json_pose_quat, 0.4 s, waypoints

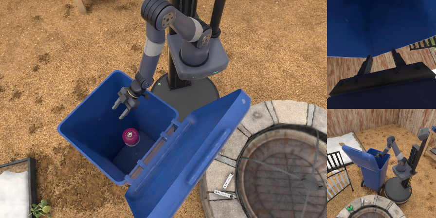R 279 -465 500, 28 -73 -63, 94 35 1, 56. Camera 781 -336 1555, -40 8 -91, 26 97 -3
{"arm": {"position": [0.279, -0.465, 0.500], "rotation": [0.356, 0.517, 0.740, -0.243], "gripper": 0.056}}

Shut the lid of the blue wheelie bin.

{"arm": {"position": [0.321, -0.438, 0.574], "rotation": [0.386, 0.476, 0.762, -0.210], "gripper": 0.064}}
